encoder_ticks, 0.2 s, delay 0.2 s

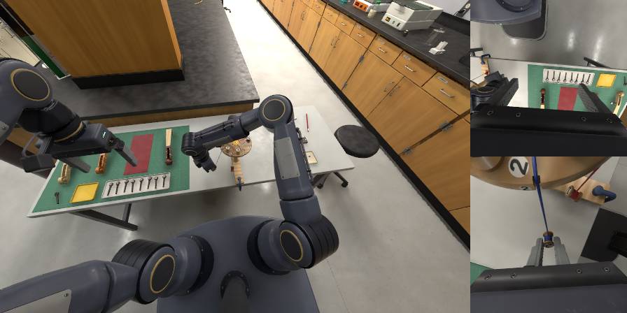R joints -11 69 40 90 -71 76 -29, 438 40 62, 9 -22 -97, -92 -38 0, 19. L joints -17 -12 -7 102 -21 93 10, 302 282 376, 0 0 -100, 0 100 0, 110. Torso joints 530. Camera 42 -10 731, 55 -9 -83, -16 -99 0
1922,2829,2498,3075,1238,2909,1713,19,1850,1912,1966,3214,1806,3105,2161,110,530

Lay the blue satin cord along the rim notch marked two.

1934,2832,2465,3085,1198,2927,1717,36,1850,1913,1966,3213,1806,3106,2161,110,530
